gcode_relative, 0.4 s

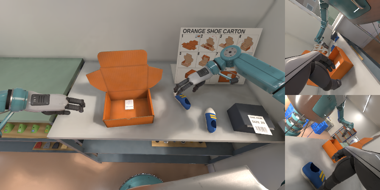R 479 -287 886, 7 24 -97, -15 96 23, 93, tips 15 -9 124, 21 96 125, 4 100 125. L 415 200 950, 28 -17 -95, -1 98 -18, 37, tips 15 -21 124, 21 -72 125, 5 -73 125. Base. Head -10 52. Camera 151 -13 1331, 61 -11 -79, -17 -99 0

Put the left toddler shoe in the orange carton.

T1 G91 G1 X0.2 Y0.6 Z-19.1 A0.0 B0.0 C0.0 S78.9
T1 M100 (thumb) -0.1 4.8 -0.3
T1 M100 (index) -0.2 -9.9 0.0
T1 M100 (middle) 0.1 -8.4 0.3
T2 G91 G1 X0.0 Y0.0 Z0.0 A0.0 B0.0 C0.0 S36.6
